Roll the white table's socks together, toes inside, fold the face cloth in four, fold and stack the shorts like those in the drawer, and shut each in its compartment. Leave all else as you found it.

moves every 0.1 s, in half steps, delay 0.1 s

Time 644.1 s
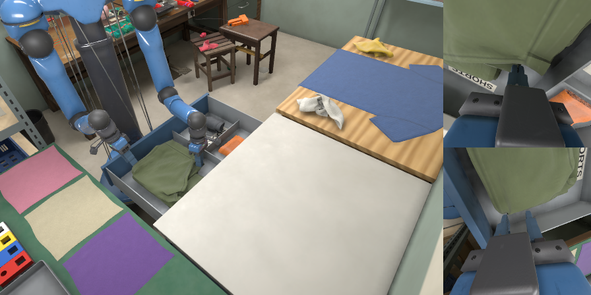C546 R399728449532594491572470437036e330714501 L467752463497598479536520591002e426711542

L501504498
L499504497
L499506495
L499506495
L499506495
hold
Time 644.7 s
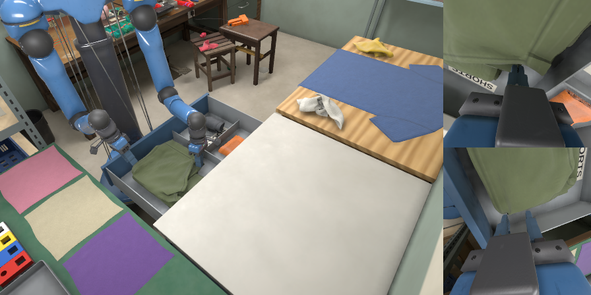C546 R399728449532594491572470437036e330714501 L467752463498598479536520591002e427710541

hold
hold
L500500496
L503494495
L507494488501504498500
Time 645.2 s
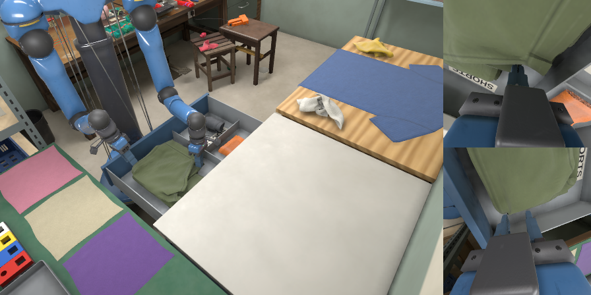C546 R399728449532594491572470437036e330714501 L467752463498598480536520591002e427710541

L510496483500508496500
L511498481499508495500
L513498482500506493500
L512496484501506494500
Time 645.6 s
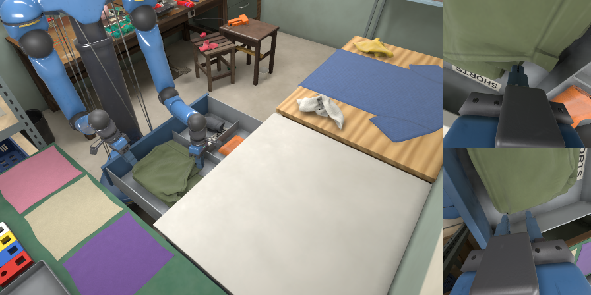C546 R399728449532594491572470437036e330714500 L468751459499598480541519589002e428709538

L510498483500508496500
L507498488
hold
hold
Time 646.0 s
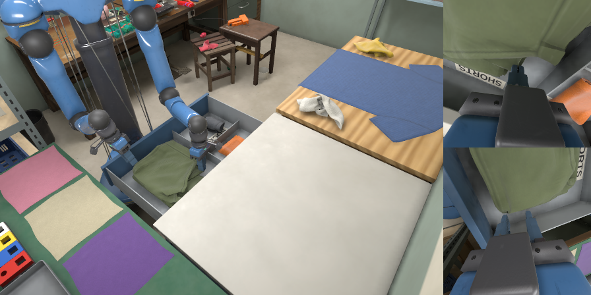C546 R399728449532594491572470437036e330714501 L471751456501598480545517588002e430708535

hold
L500500500501500498500
L501500498
L502500492499502497500
L504500486498504496500
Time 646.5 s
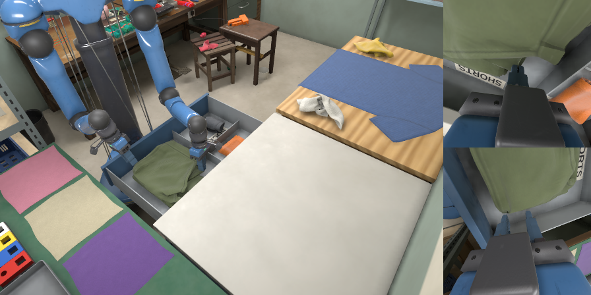C546 R399728449532594491572470437036e330714501 L471751456502598481545516588002e429708535

L505500484497506494500
L506500482497506494500
L504500481499504495500
L504500486499504497500
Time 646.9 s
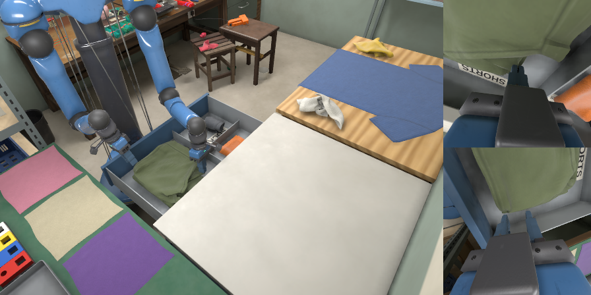C546 R399728449532594491572470437036e330714501 L472751453505598479549516585002e430707533

hold
L501502498
L500502500498500499500
L500500500
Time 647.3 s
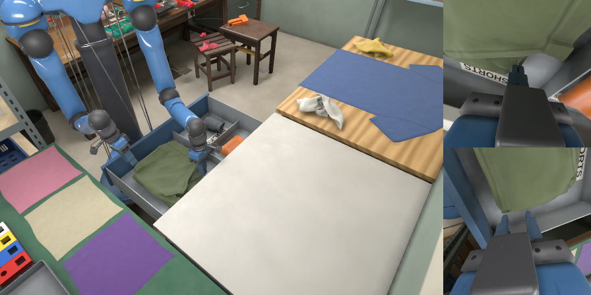C546 R399728449532594491572470437036e330714501 L472751451505598479551516585002e430706532

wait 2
L500500500500500500526
L502500501
hold
L502498501
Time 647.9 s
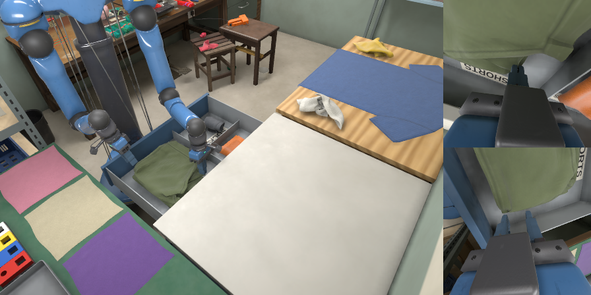C546 R399728449532594491572470437036e330714501 L472751451506597478551516585002e430707533

L502488504
L502476504
L502472504499500497500
L503470506
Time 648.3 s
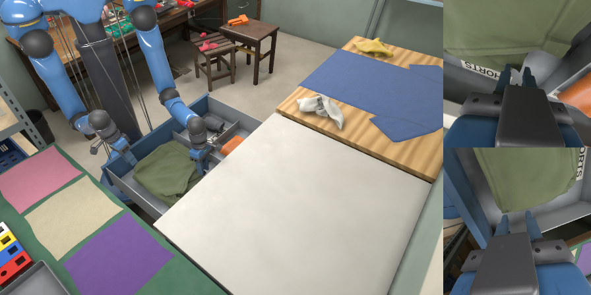C546 R399728449532594491572470437036e330714501 L473748451506597478551516584028e430707533

L505460512495492497500
L507450516491486495500
L508446521491484495500
L508448518492484498500
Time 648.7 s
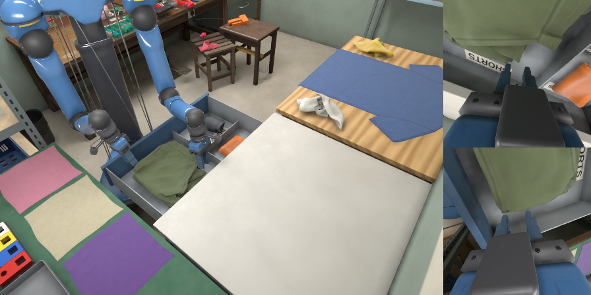C546 R399728449532594491572470437036e330714501 L474739454510596475547518587028e429707534

L505468512
L501490503498498499500
hold
hold
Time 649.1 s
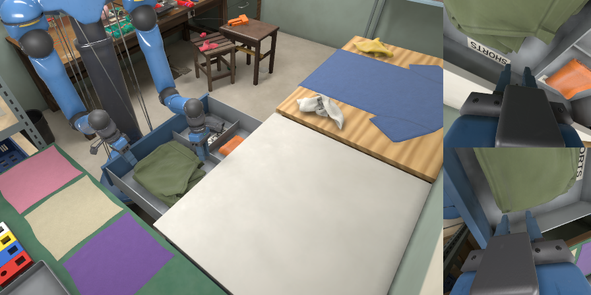C546 R399728449532594491572470437036e330714501 L475732457513595472541521589028e429708536

R500498500 L500498500
R500492500e499492502 L500490500e501492498
R500478500e499478502 L500478500e501478498
R500464500e499466502 L500466500e500464500
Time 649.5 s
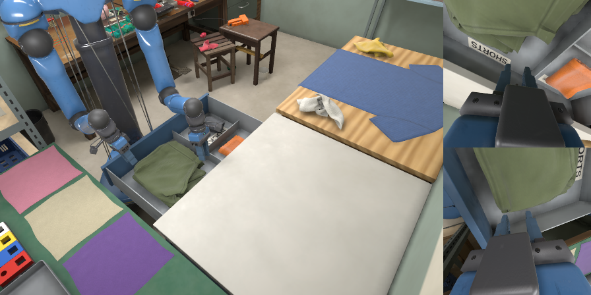C546 R399727449532594491572470437036e330713500 L475731456513595472541521589028e429708536

R500454500e500458500 L499454502e501458498
R499446502e504456498 L499444502e503456495
R499450502e501458498 L500450500e502458497
R500460500e499460502 L500462500e501460498
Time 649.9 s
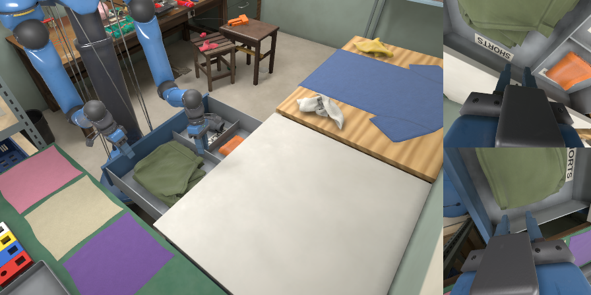C546 R399716449532594491572470437036e331704500 L475720457514595472541521589028e429699536

R500460500e499460502 L500462500e500460500
R500462500e499460502 L500460500e500460500
R500460500e499460502 L500460500e500460500
R500460500e499460502 L500460500e500460500
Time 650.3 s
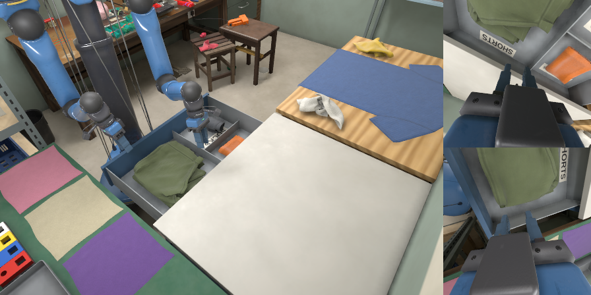C546 R399707449532594491572470437036e331695500 L475711456514595472541521589028e429690535

R500460500e499460502 L500460500e500460500
R500464500e496460502 L500464500e500460500
R500474500e494464506 L499474502e498464503
Re495480504 L499488502
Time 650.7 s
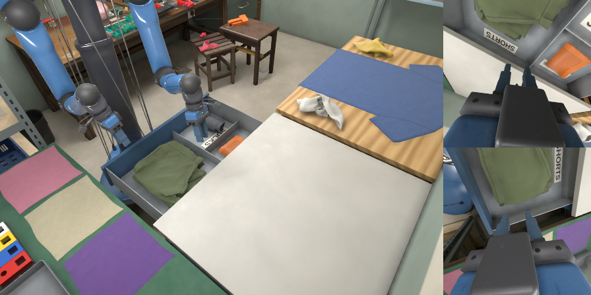C546 R399699449532594491572470437036e331686500 L475703456513595472541521589028e429680536

hold
R500498500
hold
hold
